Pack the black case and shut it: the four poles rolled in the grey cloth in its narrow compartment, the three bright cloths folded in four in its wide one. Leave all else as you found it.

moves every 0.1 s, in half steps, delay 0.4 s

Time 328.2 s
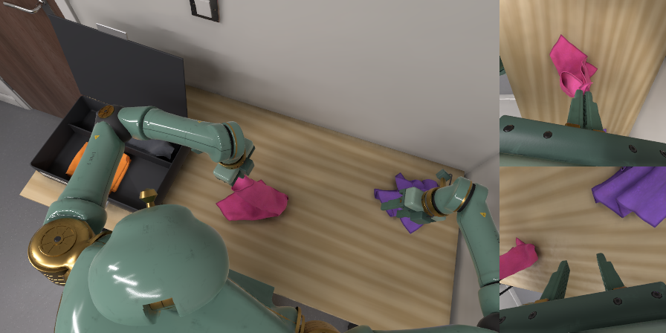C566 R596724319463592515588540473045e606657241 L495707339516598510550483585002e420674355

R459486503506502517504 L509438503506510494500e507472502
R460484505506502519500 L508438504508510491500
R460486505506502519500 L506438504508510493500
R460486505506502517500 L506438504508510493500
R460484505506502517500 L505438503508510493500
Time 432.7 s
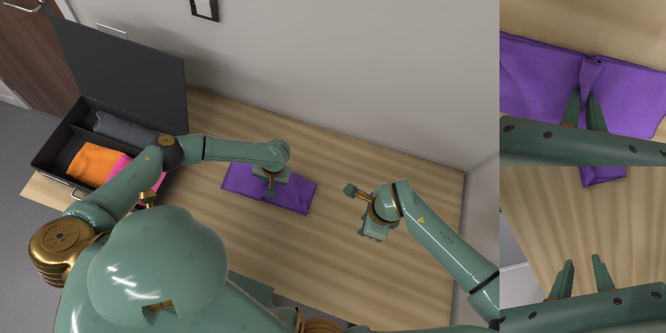C566 R574717306500600500536500593030e605647241 L516762353500600501405500531011e447688344

L500508500
hold
hold
L497506499
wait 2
L497508499
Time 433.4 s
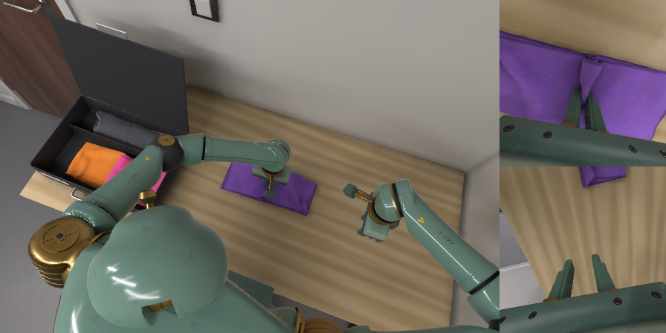C566 R574717306500600500536500593030e605647241 L516762353500600501405500531009e447688344

hold
hold
hold
L497506499
hold
hold
hold
hold
L499508498
hold
hold
hold
L497506499
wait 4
L499508498
hold
hold
hold
L497506499
hold
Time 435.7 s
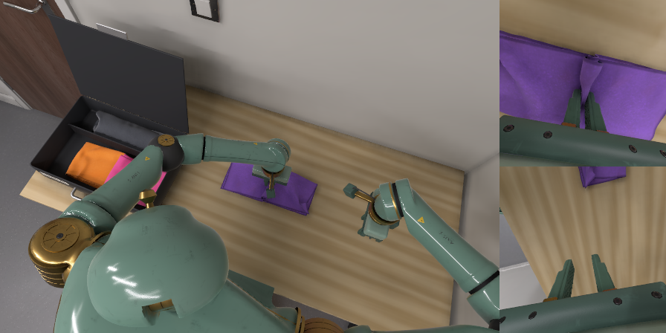C566 R574717306500600500536500593030e605647241 L516762353500600501405500531009e447688344

hold
hold
hold
L499508498
hold
hold
hold
L497506499
hold
hold
hold
hold
L499508498
hold
hold
L497506499
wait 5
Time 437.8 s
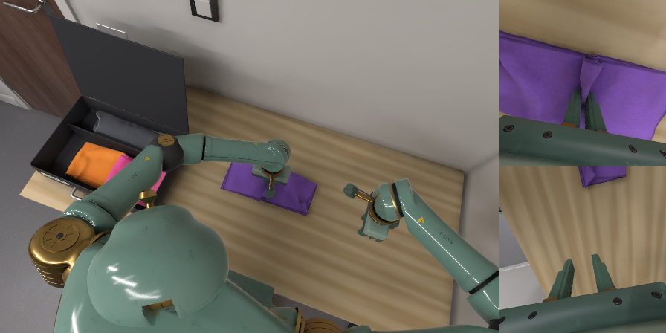C566 R574717306500600500536500593030e605647241 L516762353500600501405500531009e447688344

L499508498
hold
hold
L497506499
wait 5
L500496500
L497490499
L497474499
L498458501
L500450500
L499450498
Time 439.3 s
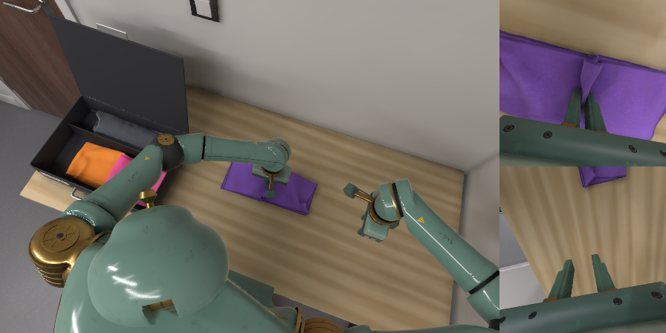C566 R574717306500600500536500593030e605647241 L516761353500600501405500531008e447688344

L497448499498500501500
L496448499
L495450497
L494450496
L490450495
